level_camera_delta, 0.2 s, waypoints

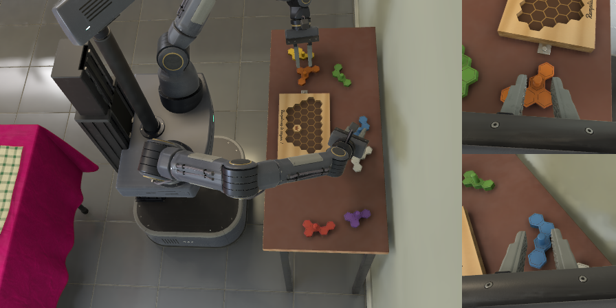R 207 1571 819, 41 54 73, 87 1 -49, 30. L 52 1571 1091, 3 71 -70, -100 0 -4, 30. Base. Camera 2386, -12 89 43, 99 13 0

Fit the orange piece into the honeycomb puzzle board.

R500500500 L501504496 B500500500
